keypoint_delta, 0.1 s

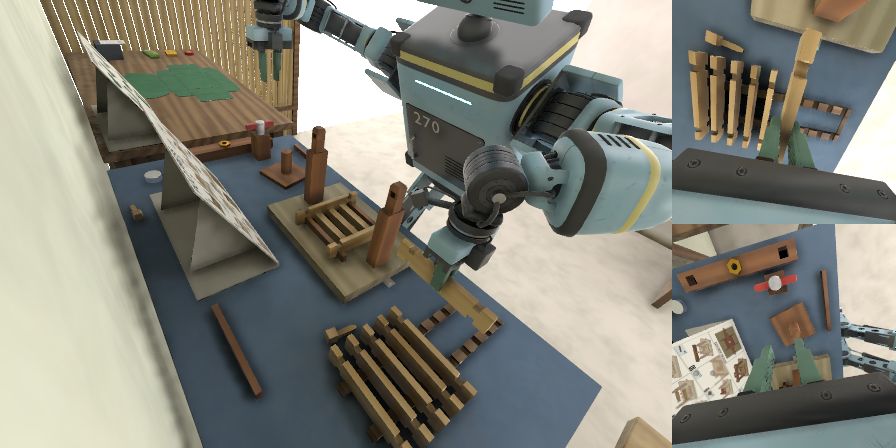R -159 270 938, 0 100 0, 81 1 59, 28. L 230 401 342, 1 100 0, 81 -1 59, 11. Base. Camera 567, 7 65 76, 99 -11 0

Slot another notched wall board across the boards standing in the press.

R500499500500501501500501500 L479457523491500494509500507
